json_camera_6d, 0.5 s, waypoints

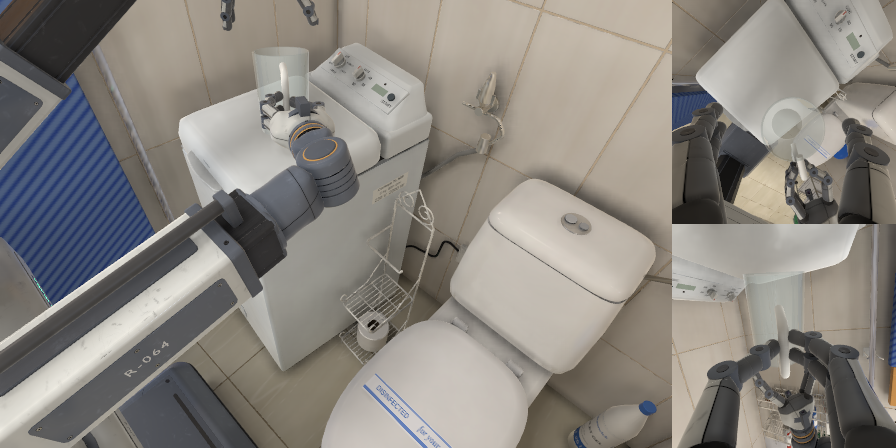R -81 -199 693, -30 -56 77, -96 17 -24, 7, tips 0 -12 145, 12 11 146, -12 12 147. L -114 -355 718, 8 53 84, 99 4 -12, 126, tips 0 75 145, 12 -74 147, -12 -74 147. Camera 1418, 1 -65 -76
{"right": {"position": [-0.081, -0.199, 0.693], "rotation": [-0.008, 0.811, 0.584, -0.955, 0.166, -0.244], "gripper": 0.007, "thumb": [0.000, -0.012, 0.145], "index": [0.012, 0.011, 0.146], "middle": [-0.012, 0.012, 0.147]}, "left": {"position": [-0.114, -0.355, 0.718], "rotation": [0.099, -0.847, 0.522, 0.992, 0.043, -0.118], "gripper": 0.126, "thumb": [0.000, 0.075, 0.145], "index": [0.012, -0.074, 0.147], "middle": [-0.012, -0.074, 0.147]}}

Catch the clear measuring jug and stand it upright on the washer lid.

{"right": {"position": [-0.091, -0.208, 0.699], "rotation": [0.011, 0.809, 0.588, -0.954, 0.185, -0.237], "gripper": 0.000, "thumb": [0.000, 0.002, 0.139], "index": [0.012, 0.000, 0.142], "middle": [-0.012, -0.001, 0.141]}, "left": {"position": [-0.114, -0.355, 0.718], "rotation": [0.099, -0.847, 0.522, 0.992, 0.043, -0.119], "gripper": 0.126, "thumb": [0.000, 0.075, 0.145], "index": [0.012, -0.074, 0.147], "middle": [-0.012, -0.074, 0.147]}}
